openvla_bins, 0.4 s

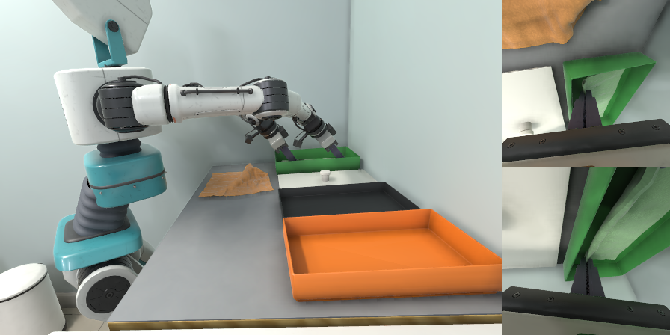R 350 -36 1008, 66 55 51, -17 -55 82, 2. L 170 -24 1021, 58 61 54, -17 -55 82, 2. Base. Camera 330, -9 -95 -29

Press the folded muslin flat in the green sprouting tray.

128 128 127 128 128 128 43 128 129 128 128 128 129 36 128 128 128
